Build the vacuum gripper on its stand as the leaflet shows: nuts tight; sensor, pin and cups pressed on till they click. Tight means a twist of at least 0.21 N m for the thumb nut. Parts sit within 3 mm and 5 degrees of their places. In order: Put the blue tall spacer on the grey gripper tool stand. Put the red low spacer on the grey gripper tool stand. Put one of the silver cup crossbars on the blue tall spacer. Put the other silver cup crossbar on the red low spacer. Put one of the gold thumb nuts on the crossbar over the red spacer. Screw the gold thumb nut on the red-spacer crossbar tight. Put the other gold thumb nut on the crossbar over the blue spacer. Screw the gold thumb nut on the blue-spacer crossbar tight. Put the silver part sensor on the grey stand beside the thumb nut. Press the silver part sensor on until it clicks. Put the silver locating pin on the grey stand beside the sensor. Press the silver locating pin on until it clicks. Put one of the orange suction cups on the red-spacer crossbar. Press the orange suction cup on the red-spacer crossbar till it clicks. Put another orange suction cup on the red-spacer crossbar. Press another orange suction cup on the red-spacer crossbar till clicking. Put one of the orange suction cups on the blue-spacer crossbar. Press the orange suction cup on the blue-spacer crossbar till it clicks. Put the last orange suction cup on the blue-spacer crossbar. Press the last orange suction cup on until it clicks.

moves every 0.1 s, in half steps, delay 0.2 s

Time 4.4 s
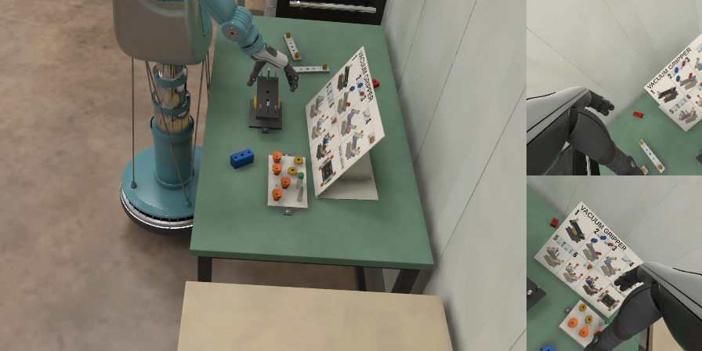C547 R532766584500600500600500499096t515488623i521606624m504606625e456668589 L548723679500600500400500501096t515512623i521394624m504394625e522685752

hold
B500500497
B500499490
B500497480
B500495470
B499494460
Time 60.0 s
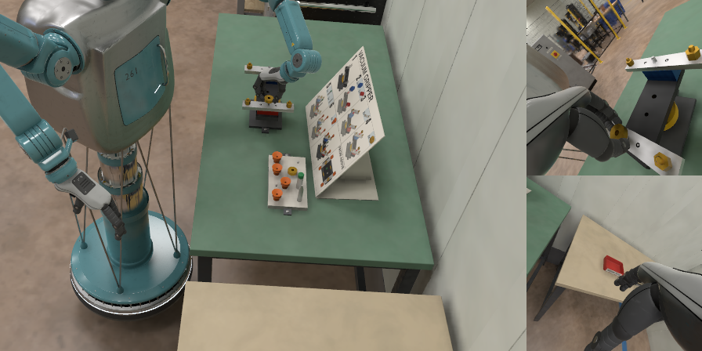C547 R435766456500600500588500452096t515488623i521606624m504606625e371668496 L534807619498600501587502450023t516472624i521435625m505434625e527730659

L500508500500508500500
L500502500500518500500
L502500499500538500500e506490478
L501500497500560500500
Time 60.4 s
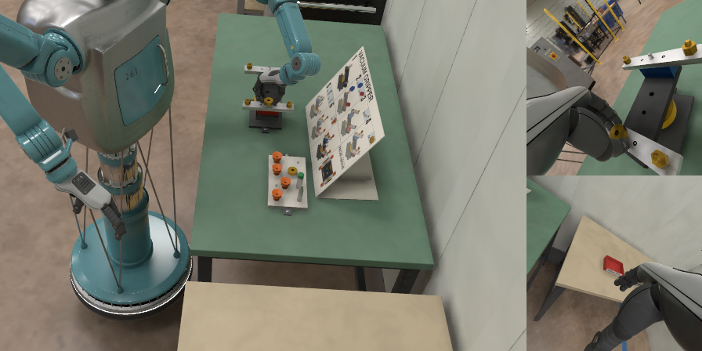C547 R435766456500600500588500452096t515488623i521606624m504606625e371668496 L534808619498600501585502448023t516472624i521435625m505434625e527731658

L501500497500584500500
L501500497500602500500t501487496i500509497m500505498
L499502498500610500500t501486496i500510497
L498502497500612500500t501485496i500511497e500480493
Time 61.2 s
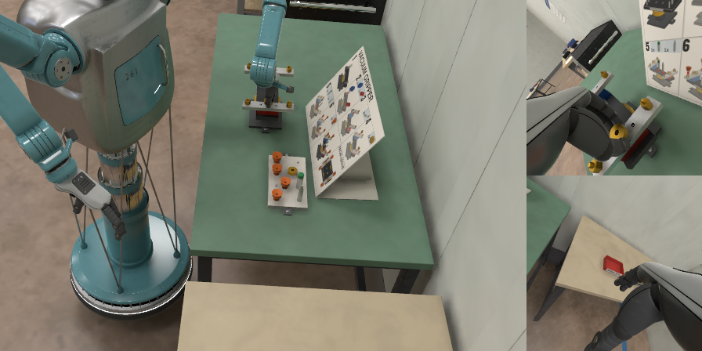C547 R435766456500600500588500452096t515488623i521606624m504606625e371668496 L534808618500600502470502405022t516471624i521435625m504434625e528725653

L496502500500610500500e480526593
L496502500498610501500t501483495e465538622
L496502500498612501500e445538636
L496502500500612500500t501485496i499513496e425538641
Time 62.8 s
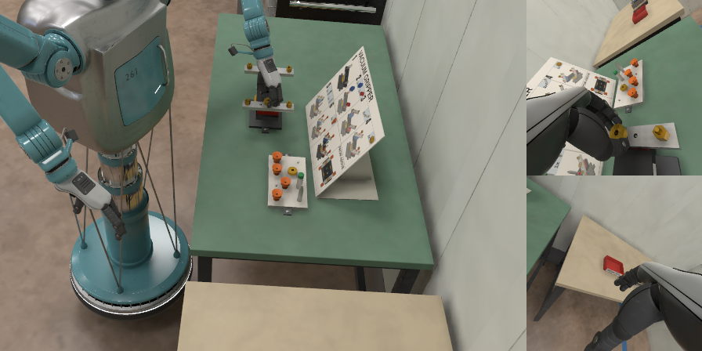C547 R435766456500600500588500452096t515488623i521606624m504606625e371668496 L533809618502600498445502583022t515471624i521435625m504434625e502729702

L501500502502500503500t500497499i500503499m500501499
L501498502504498502500t500501500i499500500m500499500
L501500502504492502500t500501500i499499500m500499500
L501500502501484502500t500502500i500498500m500498500
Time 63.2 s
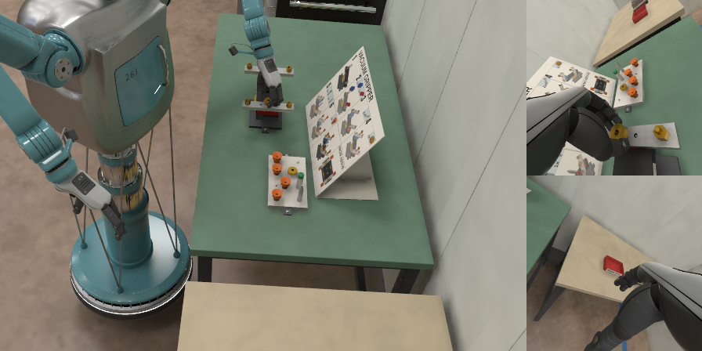C547 R435766456500600500588500452096t515488623i521606624m504606625e371668496 L533809619501600499444501583024t516472624i522434625m504433625e502729702

L501502502501458502500t500502500i500498500m500498500e502514496
L500500500500430500500t500505500i500495500m500496500
L502500499499412498500
L502498496499396498500i500497500
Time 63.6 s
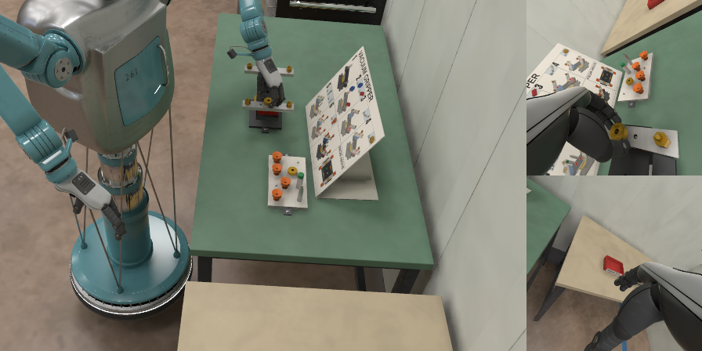C547 R435766456500600500588500452096t515488623i521606624m504606625e371668496 L533809619499600501427499569029t515474624i521430626m504431625e503730701

L502498496500384500500i500499500e572524409
L502498496502380499500
L503500498502380499500i500501500
L499502498502380499500
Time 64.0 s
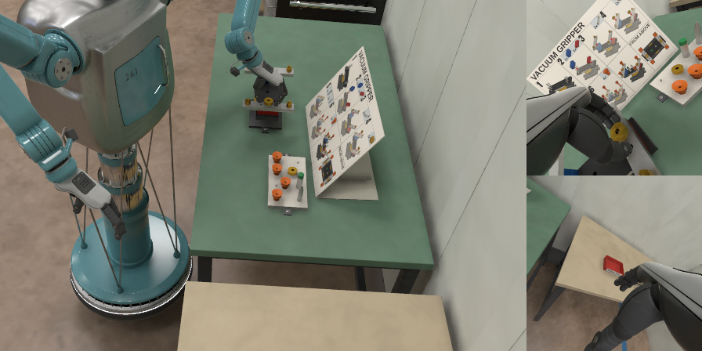C547 R435766456500600500588500452096t515488623i521606624m504606625e371668496 L534808618499600499400499499036t515478624i521427626m504428625e513735690

L499500498503378501500e541508400
L499500498501378502500e537470402
L502498499501380502500e530446417
L503498501501378502500e521444432
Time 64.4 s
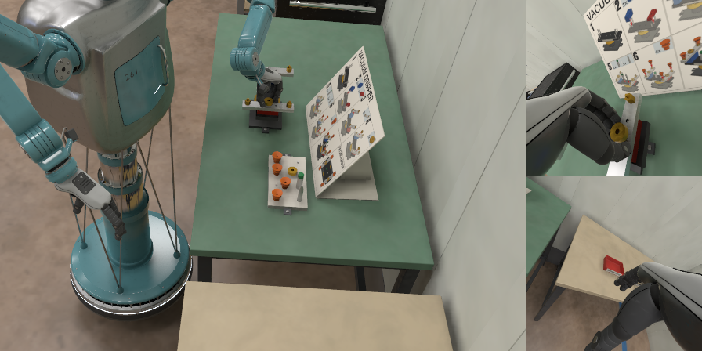C547 R435766456500600500588500452096t515488623i521606624m504606625e371668496 L534809618500600499437499422035t515478624i521428626m504428625e523740669

L503498501501378502500
L503498501501378502500e503500485
L501500502499378503500
L500498500500378500500
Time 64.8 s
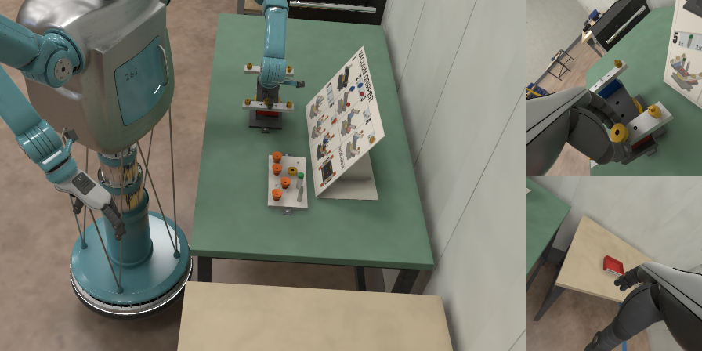C547 R435766456500600500588500452096t515488623i521606624m504606625e371668496 L534809618501600500520500402035t515478624i521428626m504428625e528731656

L498500501500380500500
L501500502500380500500
L501500502500380500500
L501500502499380498500
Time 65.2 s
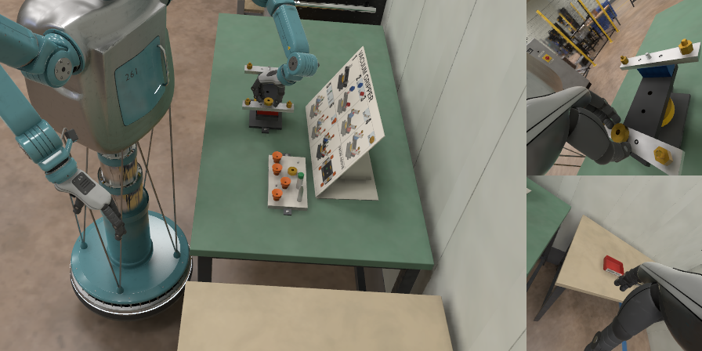C547 R435766456500600500588500452096t515488623i521606624m504606625e371668496 L534809619500600500589500453035t515478624i521428626m504428625e527734660

L499500503497380499500
L498500501497380499500
L498500501498396501500
L498498501498440501500
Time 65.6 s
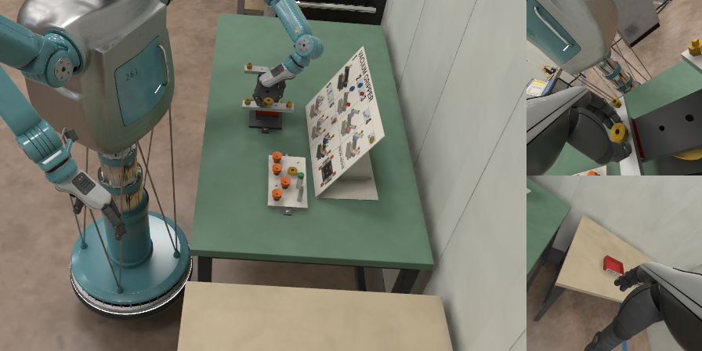C547 R435766456500600500588500452096t515488623i521606624m504606625e371668496 L534809619500600500592500539035t515478624i521428626m504428625e521736676

hold
L499500498499498498500
hold
L500500500500500500500
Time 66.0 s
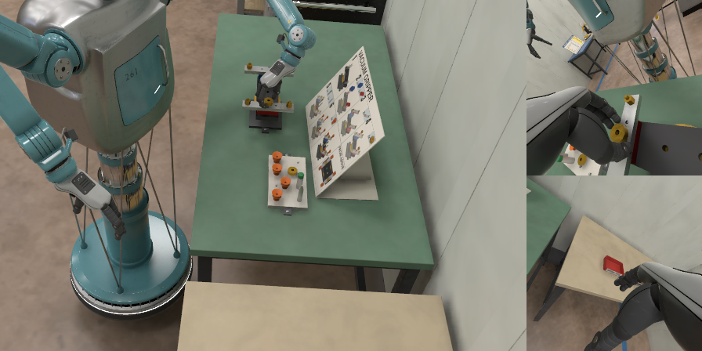C547 R435766456500600500588500452096t515488623i521606624m504606625e371668496 L534808619500600500571500570035t515478624i521428626m504428625e515735686

Lt500497501i500504500m500504500
Lt500496501i500506500m500505500
L500502500t500496500m500505500
L500502500500502500500i500502500m500501500
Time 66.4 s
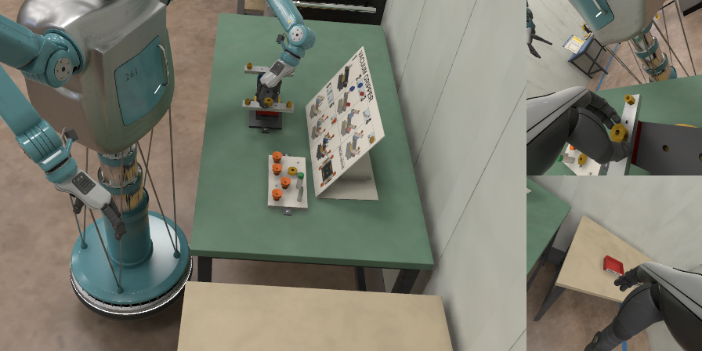C547 R435766456500600500588500452096t515488623i521606624m504606625e371668496 L534808619500600500571500570034t515478624i521429626m504428625e515735687

L501500502500504500500t500492498i500505499m500502499
L501500502500508500500t500489498i500508498m500503499
L500500500500524500500t500494498i500505498m500502499
L502500499500566500500t500494499i499506499m500503500
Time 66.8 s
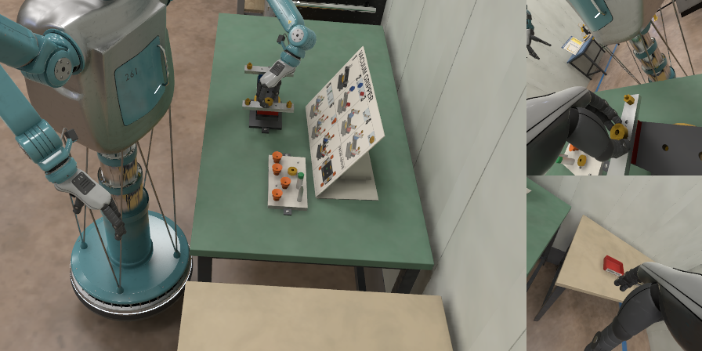C547 R435766456500600500588500452096t515488623i521606624m504606625e371668496 L534808619500600500572500569025t515472624i521433626m504433625e516735686

L502500499500602500500m500503499e543500419
L501500497502618499500t500492498i500507498
L501500497502620499500
L502500499500620500500t500493498i500506498
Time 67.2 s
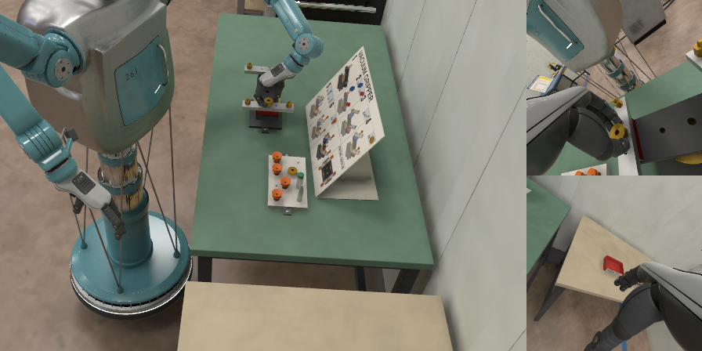C547 R435766456500600500588500452096t515488623i521606624m504606625e371668496 L534809619500600499597500523023t516472624i521434626m504434625e521736677

L501500497500622500500i499505499m500501500
L501500497502622499500t500492498
L499500498502622499500i500506499
L499500498499620498500i500507498m501503499e508470470
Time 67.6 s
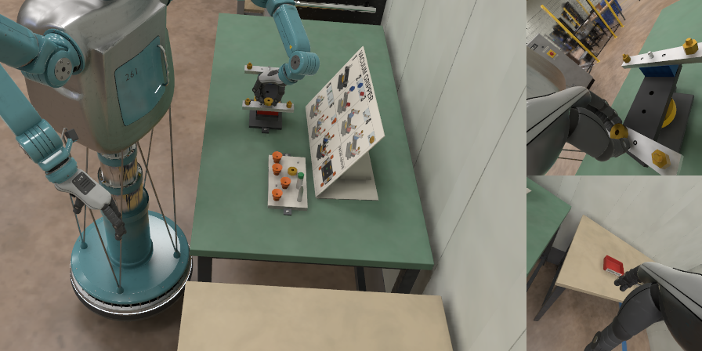C547 R435766456500600500588500452096t515488623i521606624m504606625e371668496 L534809619500600499579500439023t516472624i521434625m504434625e526736661

L499500498499620498500t499492498e507458480
L499500498500620500500
L499500498502620499500i499506499
L497500499500620500500
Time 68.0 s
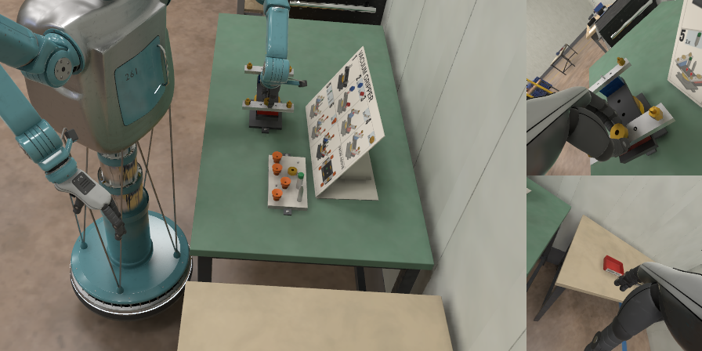C547 R435766456500600500588500452096t515488623i521606624m504606625e371668496 L534809618500600499515499401023t516472624i521434625m504434625e528730655

L498500501500620500500
L498500501500620500500m500502499
L497502502500620500500t499493499i500505499e468508600
L497502502498620501500t499494499e445530632
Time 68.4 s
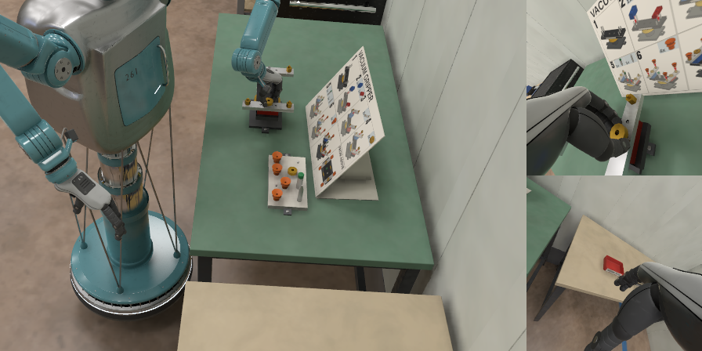C547 R435766456500600500588500452096t515488623i521606624m504606625e371668496 L534809618500600500433500426023t516472624i521434626m504434625e527726661

L497502502498620501500m500502500e424532644
L498502504500620500500t499496499i500504499e411524633
L499500503500614500500m500502500
L500502504498598501500t500498500i500503499
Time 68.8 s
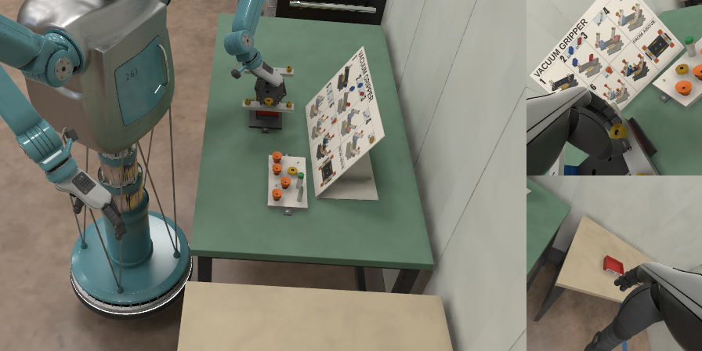C547 R435766456500600500588500452096t515488623i521606624m504606625e371668496 L534809618500600500401500515023t515472624i521434626m504433625e517729685

L500502504498584501500m500501500
L500502504498572501500t500499499
L502500503498544501500t500499499i500503499
Li500502499
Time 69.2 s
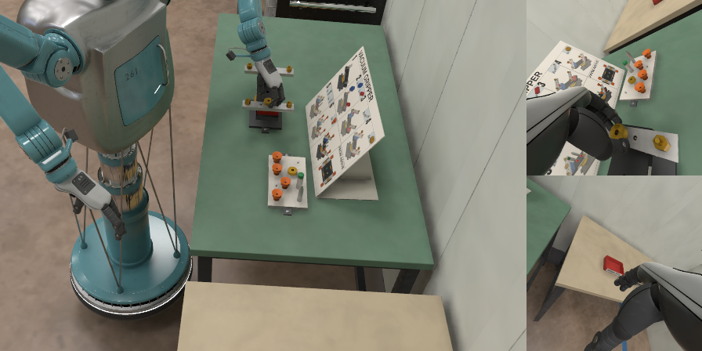C547 R435766456500600500588500452096t515488623i521606624m504606625e371668496 L533809618501600501434499575024t515472624i521433626m504433626e504729700

L501500502498500501500t500496499i500504499m500502499
Lt500493499i499506499m500503499
Lt500491499i499507499
Lt500494499i499505499
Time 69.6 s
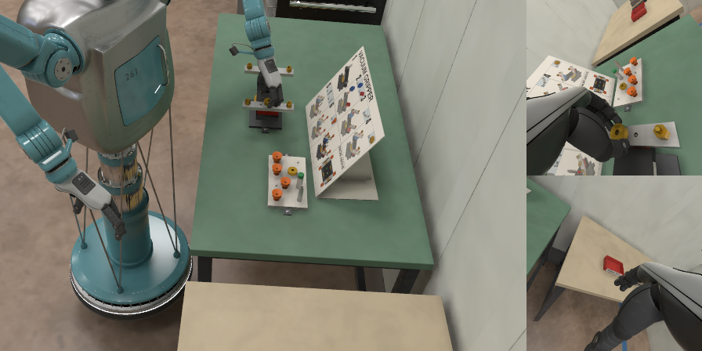C547 R435766456500600500588500452096t515488623i521606624m504606625e371668496 L533809619500600500445500583025t515473624i522433625m504433626e503729702

Lt500498500i500502500m500501500
L501502502500498500500t500501500i501499500m500499500
L501502502500494500500t500502500i501498500m500498500
L500502500500484500500t500503500i500498500m500498500
L500502500501458502500t500503500i500498500m500497500e506510494
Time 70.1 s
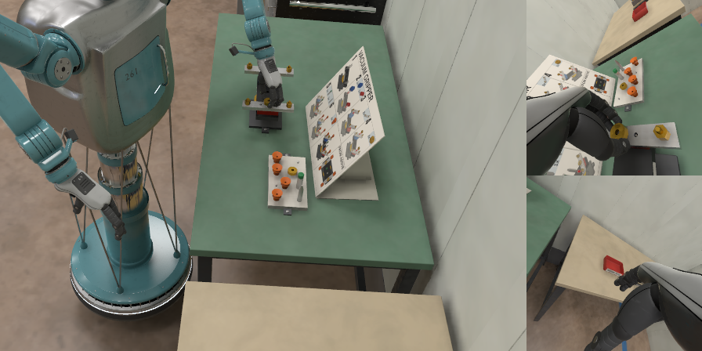C547 R435766456500600500588500452096t515488623i521606624m504606625e371668496 L534809619500600500444500583024t516472624i521433626m504433626e502729702

L499500498500430500500i500497500m500497500
L501498497500412500500
L502498496499398498500i500498499
L502500496500386500500t500502500m500498500
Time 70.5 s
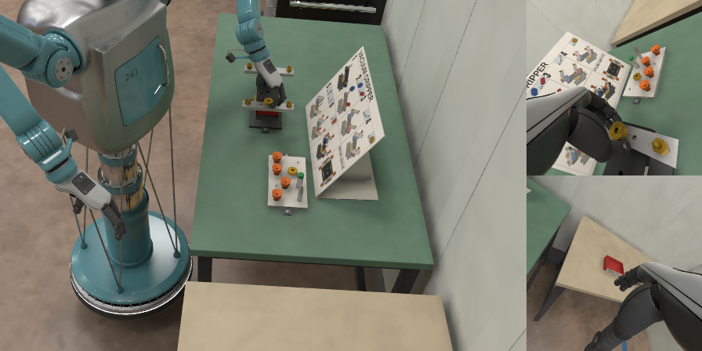C547 R435766456500600500588500452096t515488623i521606624m504606625e371668496 L533809619500600500418500557031t515475624i522429626m504430626e504730700

L501500497502380499500i499500500
L501498497502378499500t500503500i499500500
L501500497502378499500e548530396
L499500498503380501500e541506400
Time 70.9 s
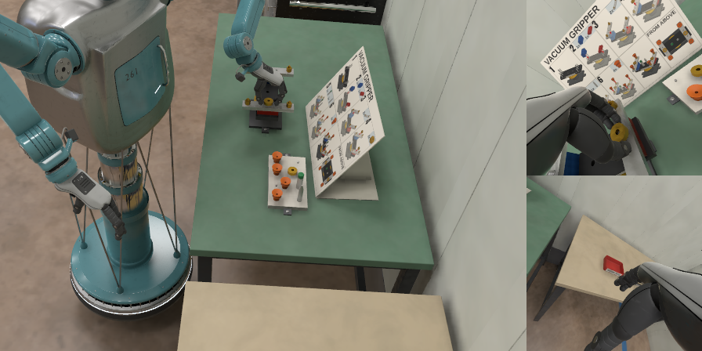C547 R435766456500600500588500452096t515488623i521606624m504606625e371668496 L534809618500600499403500478034t515477624i521428625m504428626e516736685

L499500498504380502500e537472404
L500500500501380502500e529450416
L503498501501378502500e520448435
L503498501501378502500e510472462
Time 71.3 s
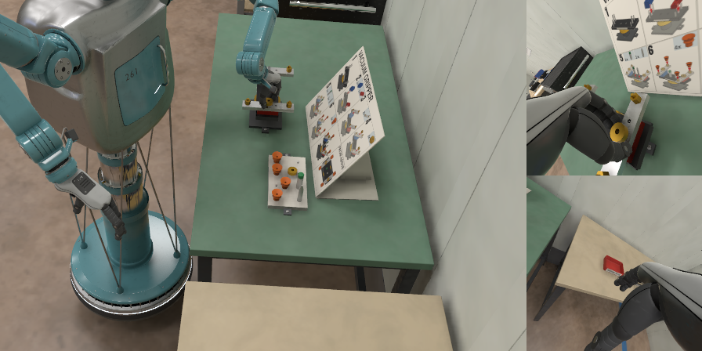C547 R435766456500600500588500452096t515488623i521606624m504606625e371668496 L534809618500600499455500411036t515478624i521428625m504427626e525737664

L502496499500378500500
L500498500500380500500
L501500502501380502500
L501500502498380501500e492508535
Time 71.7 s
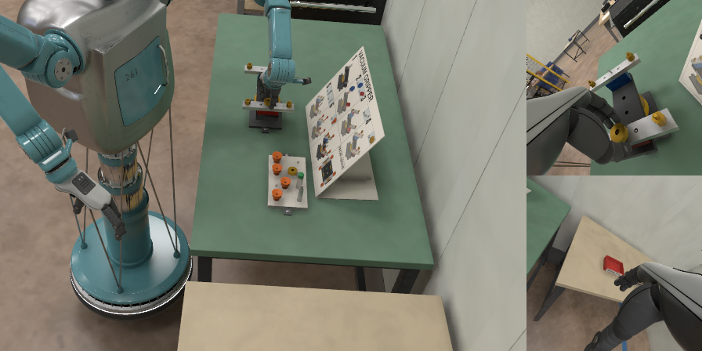C547 R435766456500600500588500452096t515488623i521606624m504606625e371668496 L534809618501600500530500405036t515479624i521428625m504427626e528732656

L501500502498380501500
L499500503500380500500
L499502503500382500500
L498500501499382498500
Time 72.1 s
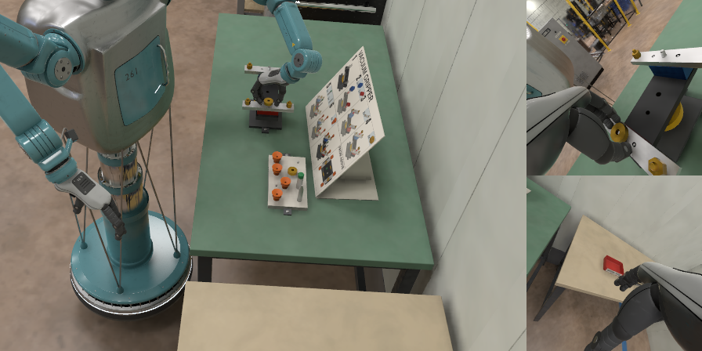C547 R435766456500600500588500452096t515488623i521606624m504606625e371668496 L534809619500600500596500473036t515479624i521428625m504427626e526734663

L498500501499380498500
L498498501498394501500
L498498501498438501500
L500500500497480499500
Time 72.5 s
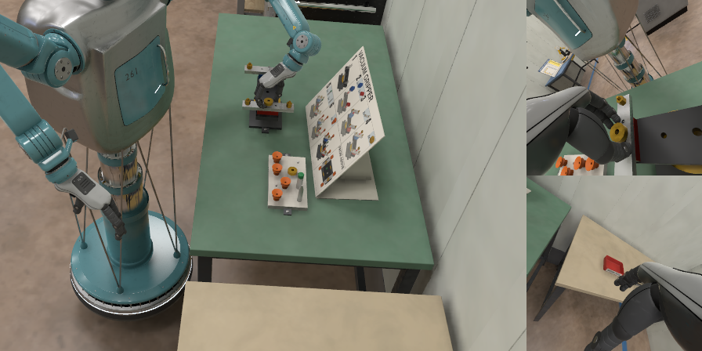C547 R435766456500600500588500452096t515488623i521606624m504606625e371668496 L534809619501600501588499547036t515479624i521428625m504427626e520735680

hold
hold
Lt500496500i500503500m501505500
Lt500495500i500504500m501506500
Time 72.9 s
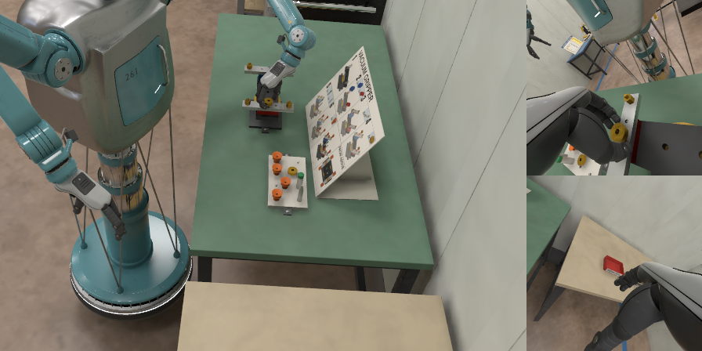C547 R435766456500600500588500452096t515488623i521606624m504606625e371668496 L534809619500600500572500570036t515479624i521428625m504427626e516734686

L499500498500502500500i500504500m500506500
Lt500499500i500502500m500501499
L500500500500506500500t500494499i500504499m500502499
L501500502500518500500t501485496i500510498m500505498
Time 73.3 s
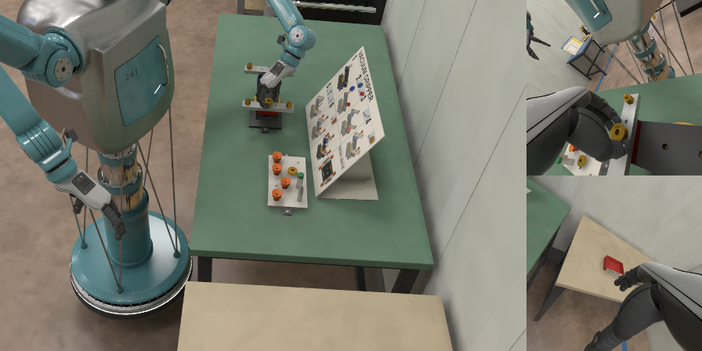C547 R435766456500600500588500452096t515488623i521606624m504606625e371668496 L534809619500600500572500569028t515474624i521431625m504433626e516734686

L500500500500558500500t502477493i500515496m500508498
L502500499502596499500t502480494
L501500497502616499500t501482494
L501500497502620499500t500485495i499510497
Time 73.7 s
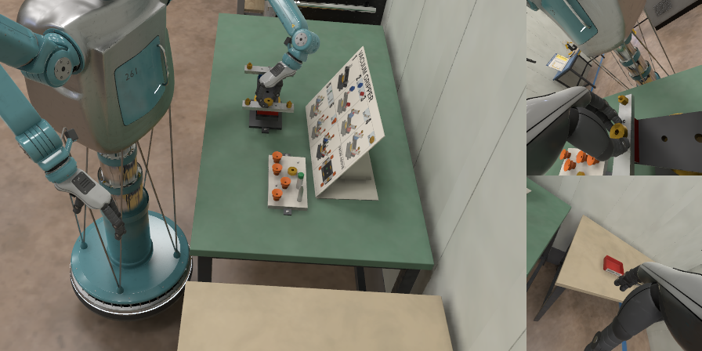C547 R435766456500600500588500452096t515488623i521606624m504606625e371668496 L534809619500600499589500545022t516471624i522434625m504435625e518735682

L500500500500622500500t500488497i499508498m501505499e528494421
L500500500502622499500t499490498i499507499m501504499
L501500497502622499500t499491498i499506499m500503499
L501500497502620499500t499493498i499504499m500502499
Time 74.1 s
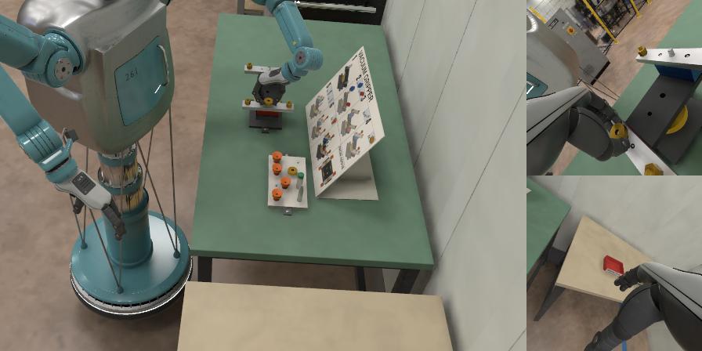C547 R435766456500600500588500452096t515488623i521606624m504606625e371668496 L534809619500600499592500461022t516472624i522434625m504435625e525736665

L499500498502620499500t499495499i499503499
L499500498500620500500t498497499i500502499m501501499e504478484
L499500498500620500500t498498500
L499500498500620500500m500501500
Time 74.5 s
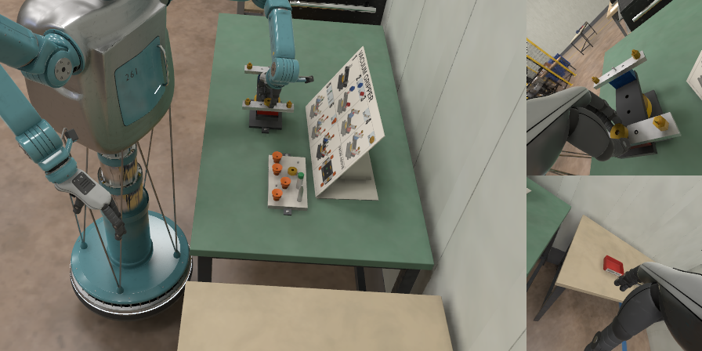C547 R435766456500600500588500452096t515488623i521606624m504606625e371668496 L534809618500600500528500404023t516472624i521433625m504435625e527734656

L497500499500618500500t499494499i500504499m500503500
L498500501500618500500t500493498
L498500501500620500500i500505499m500503499e486474555
L497502499500620500500t499494498i500504499e474490587
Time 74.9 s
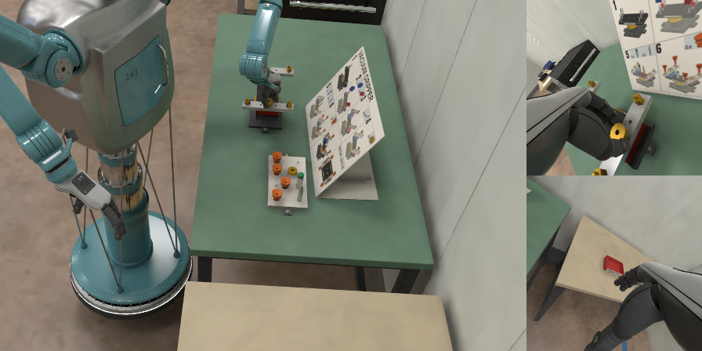C547 R435766456500600500588500452096t515488623i521606624m504606625e371668496 L534809618500600500454500411024t515473624i521433625m504434625e527729659

L497502499498618501500t499495499e452518621
L498500501498618501500i499504499e429532636
L498500501498620501500t500494499i499506499m501504499e414524634
L499500503499618498500t500493499
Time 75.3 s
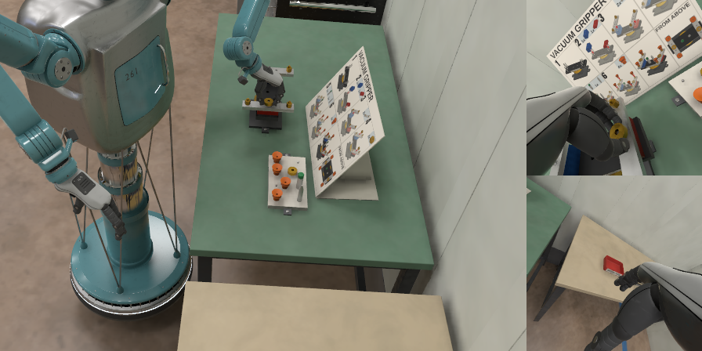C547 R435766456500600500588500452096t515488623i521606624m504606625e371668496 L534809618499600500401499489023t515472624i522433625m504434625e522728676

L499500503499602498500
L499502503498586501500t500494499i500505499
L499502503498576504500t500497499i500503499m500503499
L501500502498550501500t500498499i500502499
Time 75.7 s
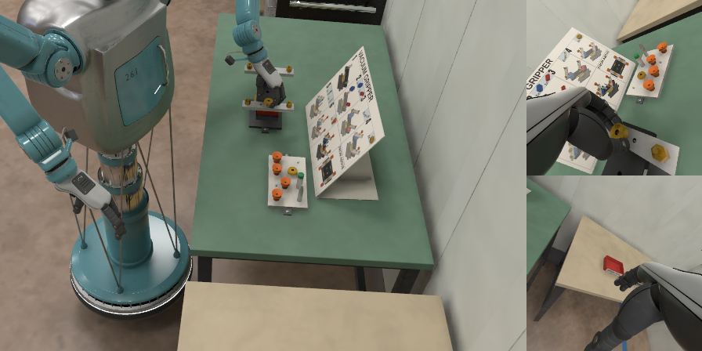C547 R435766456500600500588500452096t515488623i521606624m504606625e371668496 L533809618501600501418500557023t515472624i521433625m504434625e506730698

L501500502497520499500t500499499
Lt500498500i500502500
Lt500496499i500503499
Lt500494499i500504499
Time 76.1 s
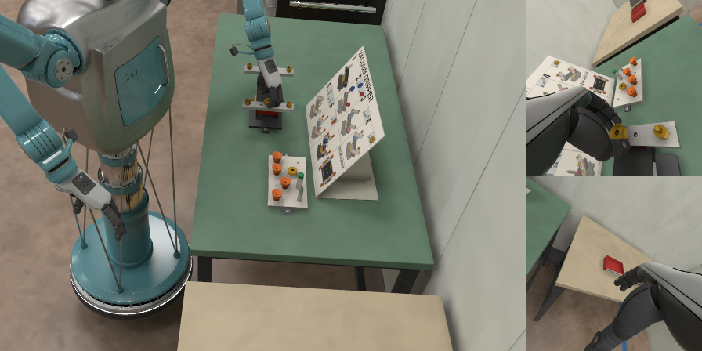C547 R435766456500600500588500452096t515488623i521606624m504606625e371668496 L534809619500600500445500583024t515473624i521433625m504434625e503729702

Lt500498500i500502500m500501500
L500500500500498500500t500501500i500499500m500499500
L500500500500494500500t500502500i500499500
L500500500500488500500t500503500i500498500m500498500
L498502501503464501500t500503500i500497500m500497500
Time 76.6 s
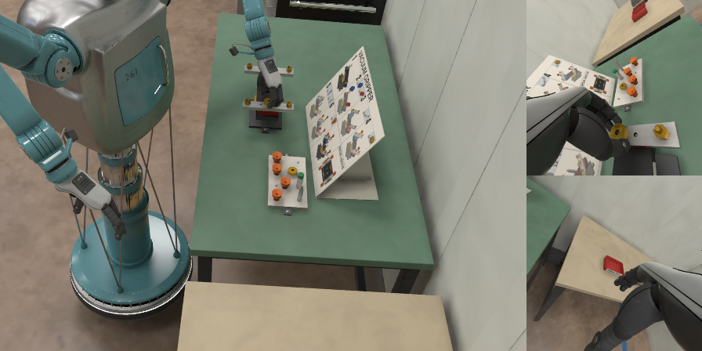C547 R435766456500600500588500452096t515488623i521606624m504606625e371668496 L534809619500600500444500583025t515473624i521432625m504434626e502729702

L500502500501434502500t500504500i500496500m500496500
L502498499500416500500
L502498496499400498500m500498500
L502500496499386498500m500498500
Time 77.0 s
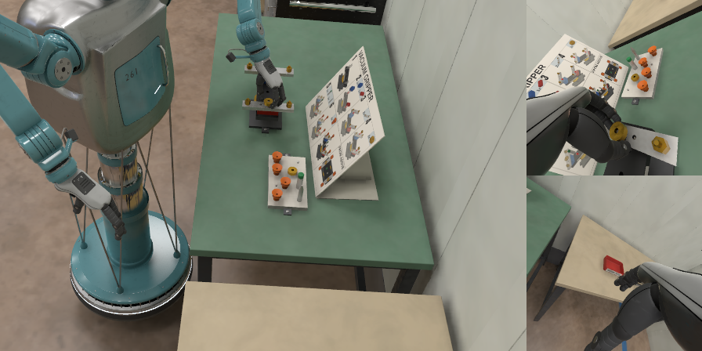C547 R435766456500600500588500452096t515488623i521606624m504606625e371668496 L533809619499600501425499566032t515476624i522429625m504430626e504730700

L502500496499380498500
L501500497502380499500
L499500498503380501500t500501500
L497500499503380501500e538518403
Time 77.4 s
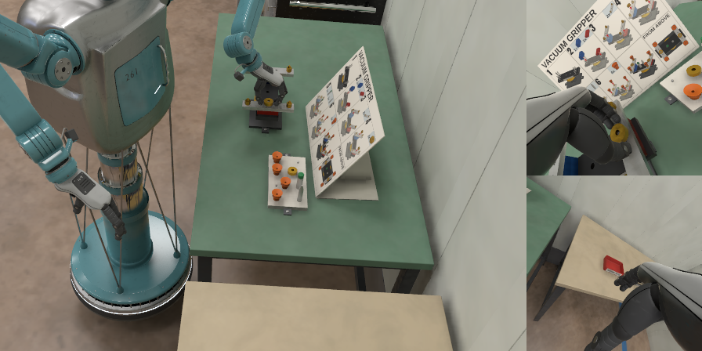C547 R435766456500600500588500452096t515488623i521606624m504606625e371668496 L534809618500600499402500482035t515478624i522428625m504428626e516735685

L500500500501380502500e534484404
L502500499501380502500e530454413
L502498499501378502500e521456432
L500498500501378502500e511470456
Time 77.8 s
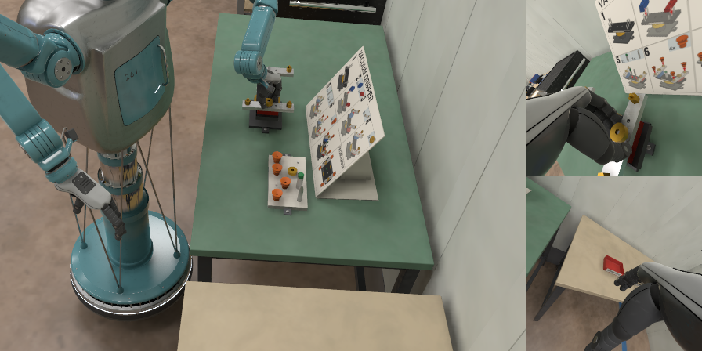C547 R435766456500600500588500452096t515488623i521606624m504606625e371668496 L534809618501600499450499413036t515479624i522428625m504428626e525737665

L501498502501378502500e505490476
L503498501501378502500
L500500500498380501500
L498502501498380501500
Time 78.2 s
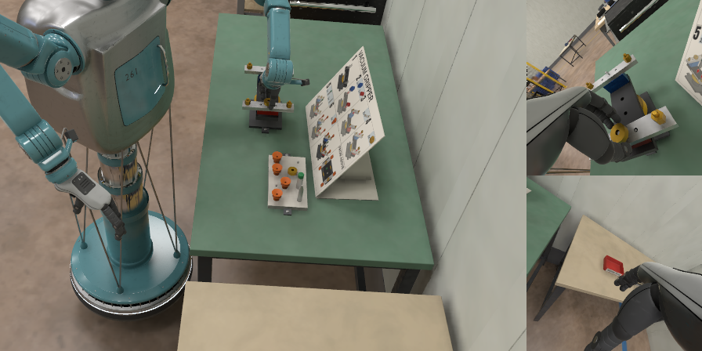C547 R435766456500600500588500452096t515488623i521606624m504606625e371668496 L534809619501600500536500407036t515479624i522428625m504428626e528731655

L499500503500380500500
L501500502500382500500
L501500502500382500500
L499500503500382500500
